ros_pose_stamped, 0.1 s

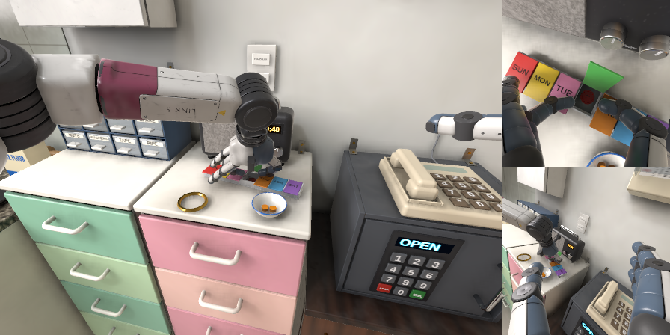R 518 -170 286, 81 58 -7, 56 -74 37, 126, tips 0 -75 145, 23 74 147, 0 74 147, -23 74 147. L 713 131 24, 44 11 -89, 20 -98 -2, 31, tips 0 26 129, 23 -95 135, 0 -23 131, -23 -95 135. Camera 224 20 338, 84 19 -50, 22 -98 0
right_pose: {position: {x: 0.5181, y: -0.1705, z: 0.2863}, orientation: {x: -0.641, y: -0.353, z: -0.677, w: 0.080}}
right_gripper: {position: 0.1261}
right_thumb: {thumb_x: 0.0000, thumb_y: -0.0753, thumb_z: 0.1451}
right_index: {index_x: 0.0230, index_y: 0.0736, index_z: 0.1467}
right_middle: {middle_x: 0.0000, middle_y: 0.0736, middle_z: 0.1467}
right_ring: {ring_x: -0.0230, ring_y: 0.0736, ring_z: 0.1467}
left_pose: {position: {x: 0.7126, y: 0.1310, z: 0.0245}, orientation: {x: -0.967, y: -0.094, z: -0.232, w: 0.035}}
left_gripper: {position: 0.0312}
left_thumb: {thumb_x: 0.0000, thumb_y: 0.0260, thumb_z: 0.1287}
left_index: {index_x: 0.0230, index_y: -0.0951, index_z: 0.1351}
left_middle: {middle_x: 0.0000, middle_y: -0.0230, middle_z: 0.1311}
left_ring: {ring_x: -0.0230, ring_y: -0.0951, ring_z: 0.1354}

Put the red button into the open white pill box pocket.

right_pose: {position: {x: 0.5181, y: -0.1704, z: 0.2863}, orientation: {x: -0.641, y: -0.353, z: -0.677, w: 0.080}}
left_pose: {position: {x: 0.7122, y: 0.1309, z: 0.0260}, orientation: {x: -0.967, y: -0.094, z: -0.232, w: 0.035}}
left_gripper: {position: 0.0335}
left_thumb: {thumb_x: 0.0000, thumb_y: 0.0271, thumb_z: 0.1291}
left_index: {index_x: 0.0230, index_y: -0.1004, index_z: 0.1308}
left_middle: {middle_x: 0.0000, middle_y: -0.0234, middle_z: 0.1311}
left_ring: {ring_x: -0.0230, ring_y: -0.1014, ring_z: 0.1295}
